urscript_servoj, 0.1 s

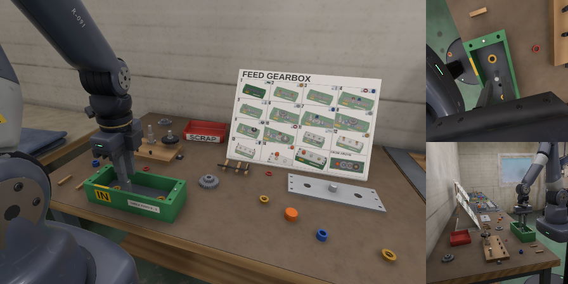R joints -7 18 125 0 36 96, 320 31 80, 1 0 -100, 100 1 1, 21. Torso joints 542. Base. Camera -19 -273 394, 85 24 -48, 28 -96 2
servoj([-0.1142, 0.3169, 2.1902, 0.0050, 0.6272, 1.6725])
rq_move(207)
set_torso([0.542])
set_base([0.000, 0.000, 0.0000])

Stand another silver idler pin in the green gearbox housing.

servoj([-0.1345, 0.1878, 2.1182, 0.0029, 0.8288, 1.7123])
set_base([0.000, 0.000, -0.0001])
